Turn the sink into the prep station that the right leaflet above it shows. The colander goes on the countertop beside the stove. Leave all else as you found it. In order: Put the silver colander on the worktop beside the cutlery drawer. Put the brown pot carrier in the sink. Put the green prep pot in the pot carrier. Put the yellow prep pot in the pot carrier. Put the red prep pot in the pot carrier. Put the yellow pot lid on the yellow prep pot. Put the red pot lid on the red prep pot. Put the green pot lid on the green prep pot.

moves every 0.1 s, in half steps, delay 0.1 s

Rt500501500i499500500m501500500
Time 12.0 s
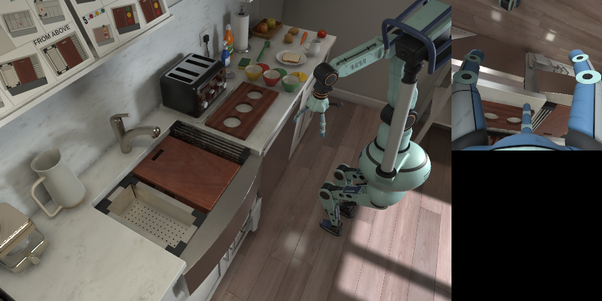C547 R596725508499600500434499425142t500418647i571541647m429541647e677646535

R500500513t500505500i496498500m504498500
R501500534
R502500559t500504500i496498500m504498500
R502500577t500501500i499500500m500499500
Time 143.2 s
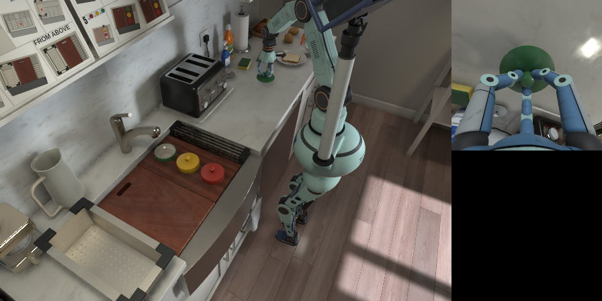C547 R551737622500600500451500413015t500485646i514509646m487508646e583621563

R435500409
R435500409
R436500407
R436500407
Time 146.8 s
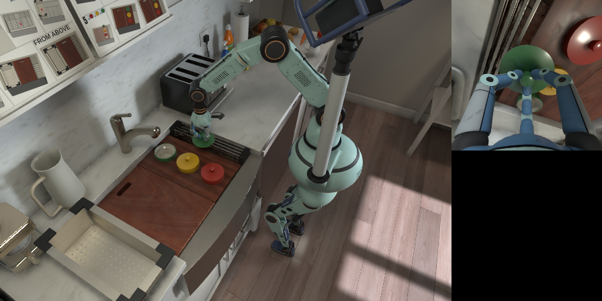C547 R468739497500600500451500413015t500485646i514508646m487508645e539627496

B496535500
B497532499
B497529499
B497525500
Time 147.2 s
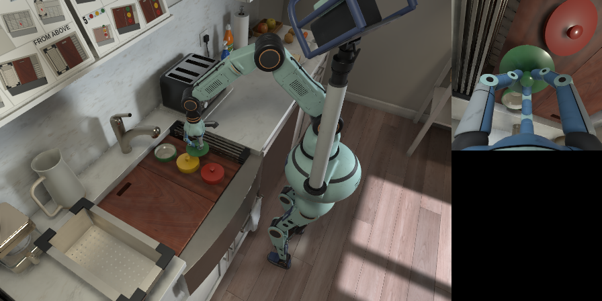C547 R463739484500600500451500413015t500485646i514508646m487508645e534627483

B498521500
B499516500
B499511500
hold
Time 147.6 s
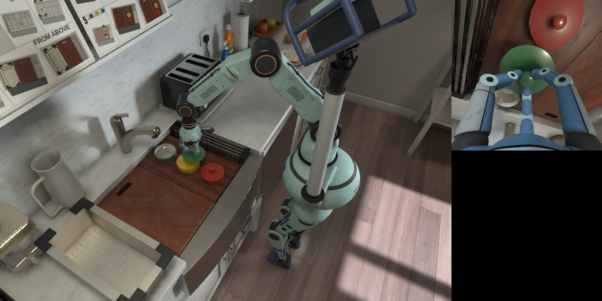C547 R459739477500600500451500413015t500485646i514508646m487508645e531627476

hold
hold
hold
hold
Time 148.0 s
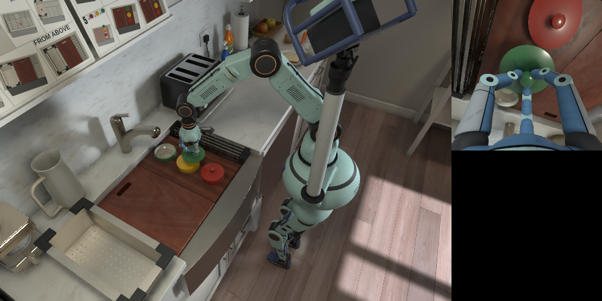C547 R460739477500600500451500413015t500485646i514508646m487508645e531627476

R479500509
R455502522
R431504535
R417506541
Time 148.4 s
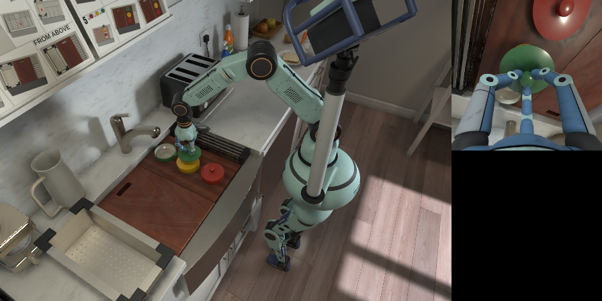C547 R451739481500600500451500413015t500485646i514508646m487508645e525633477

R409506546
R407506544
R410504544
R418504540
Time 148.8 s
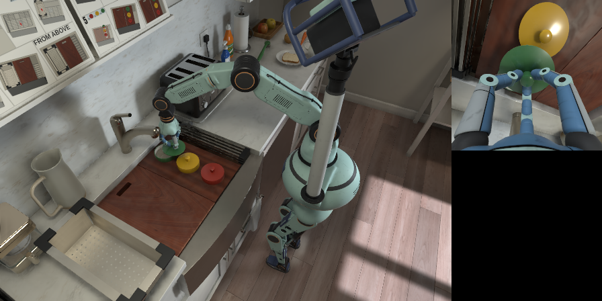C547 R432740491501600499451500413015t500484646i514508646m487508645e513650482

R436504531m528484479
R455504522
R476500513
R492498504502500501500
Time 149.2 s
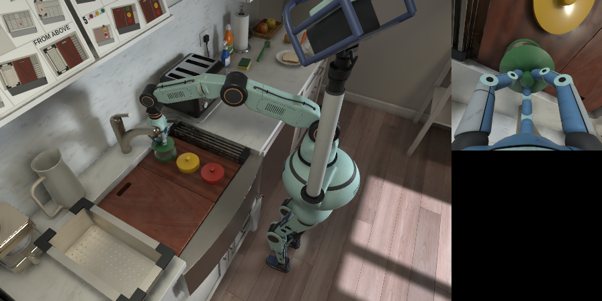C547 R421741496501600499451500413015t500485646i514508646m487508645e506665484

R498498499
hold
hold
hold
R503518502
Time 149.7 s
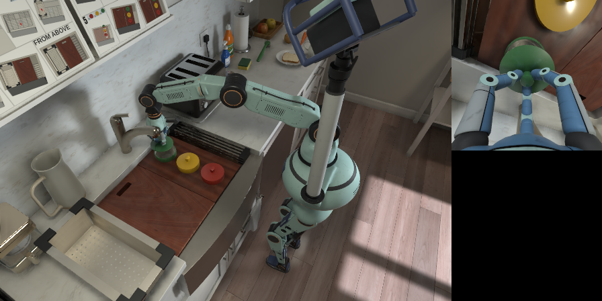C547 R421741496500600500451500413015t500485646i514508646m487508645e506665484

R507538505
R507548505
R503544502
R500534500
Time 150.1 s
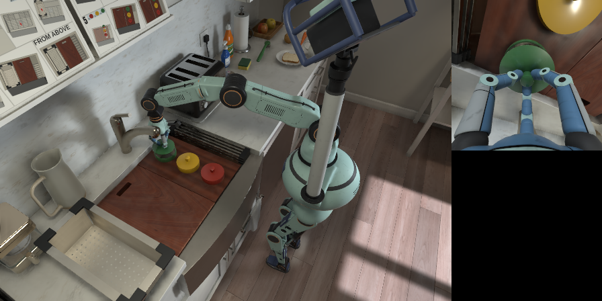C547 R422749497500600500451500413015t500485646i514508646m487508645e505667485

R500526500
R500520500
R500516500
R500510500
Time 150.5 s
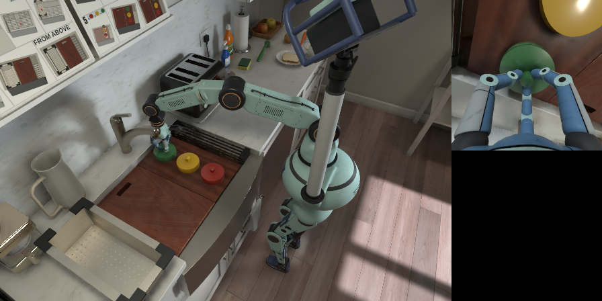C547 R422754497500600500451500413015t500484646i514508646m487508645e505669485

R500508500
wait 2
Rt500513494i484489490m515491492
R500506500t500499500i499500500m501500500
Rt500498500i502501500m498501500
R500504500t500496500i503502500m497502500
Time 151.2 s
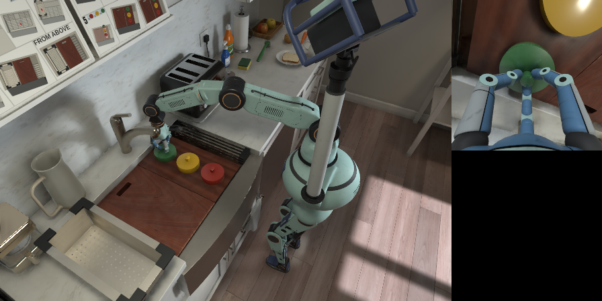C547 R422754497500600500451500413019t500482646i516509646m486509646e505669485

Rt500490500i509505500m491505500
R500496500t500476500i521513500m477513500
R500474500t500470501i532519500m471517501
R501446498t500473500i525515500m474514500
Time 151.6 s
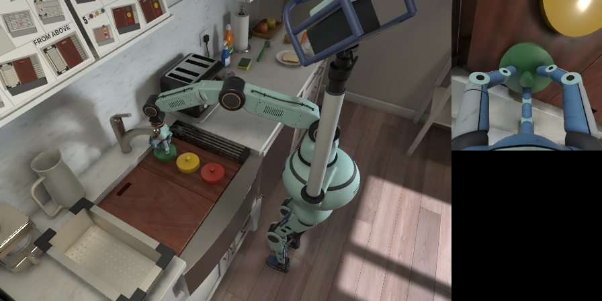C547 R422752497500600500451500413061t500461647i534520647m468519646e505668485

R508422499i514508500m485509500
R523410499m493504500
R554422499
R587444498
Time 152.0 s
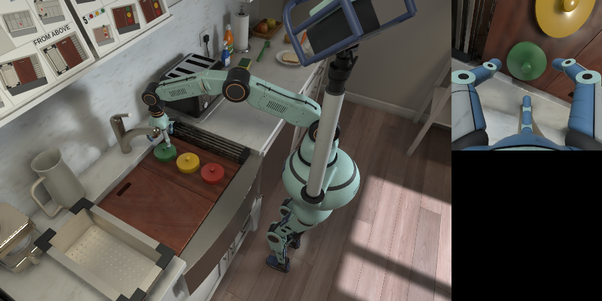C547 R428735497500600500451500413094t500445646i548527647m453528647e512653484

R604460498
R609468499
R609470499
R609470499
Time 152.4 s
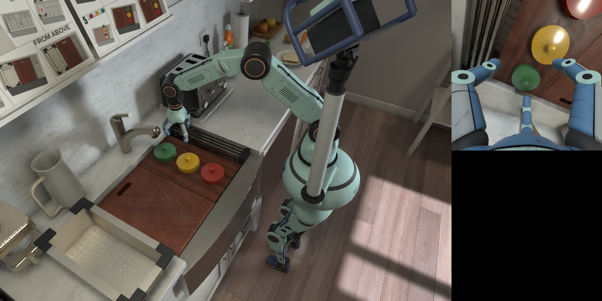C547 R451728496499600500451500413094t500445646i548527647m452528647e529629483

R604472498
R594474498
R573480498
R552486500
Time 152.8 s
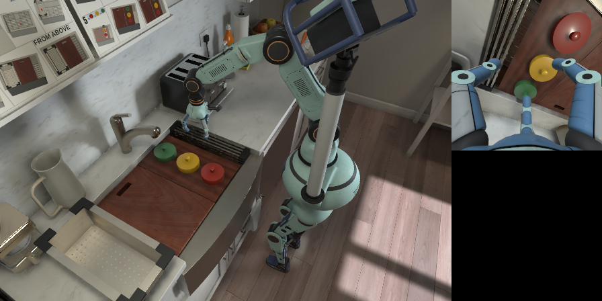C547 R471722496499600500451500413094t500445646i548527647m452528647e545617482

R526494501
R507498500
hold
hold
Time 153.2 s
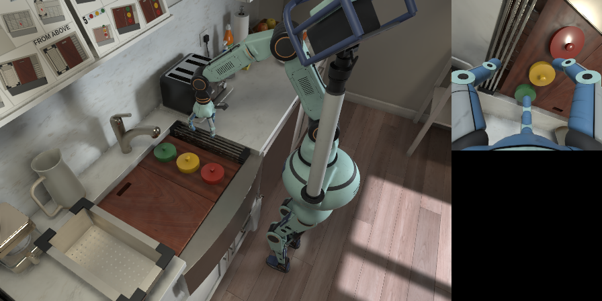C547 R474722496500600500451500413094t500445646i548527647m452528647e548615482

hold
hold
hold
hold
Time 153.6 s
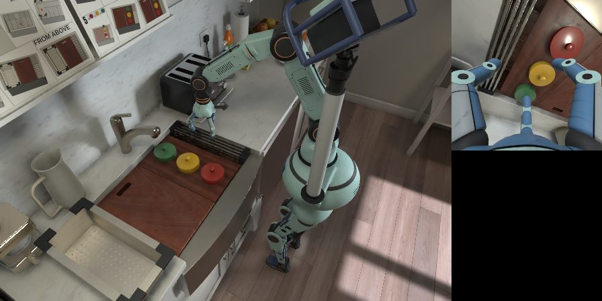C547 R474722496500600500451500413094t500445646i548527647m452528647e548615482

hold
hold
hold
hold
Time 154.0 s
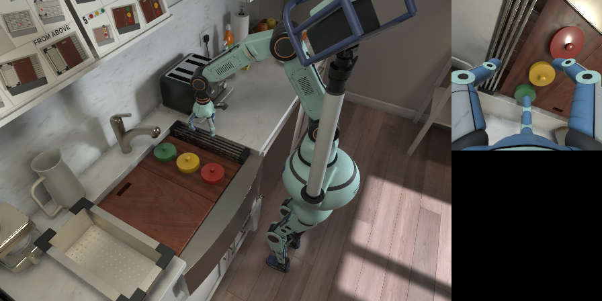C547 R474722496500600500451500413094t500445646i548527647m452528647e548615482

done
